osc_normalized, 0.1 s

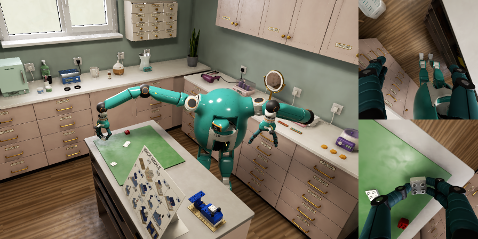R 162 -827 70, -2 -4 -100, -34 -94 4, 26, tips 0 -21 144, 12 22 146, -12 22 146. L 399 183 266, 0 0 -100, 0 -100 0, 126, tips 0 75 145, 12 -74 147, -12 -74 147. Base. Camera 1640 -307 1105, -86 0 -50, -3 100 5

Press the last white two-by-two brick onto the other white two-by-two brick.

[0.001, 0.000, 0.101, 0.000, 0.000, 0.000, 0.83, 0.000, 0.000, 0.000, 0.000, 0.000, 0.000, 0.000, 0.000, 0.000, 0.000, 0.000, 0.000, 0.000, 0.000, 0.000, -1.00, 0.000, 0.000, 0.000, 0.000, 0.000, 0.000, 0.000, 0.000, 0.000, 0.000, 0.000, 0.000]
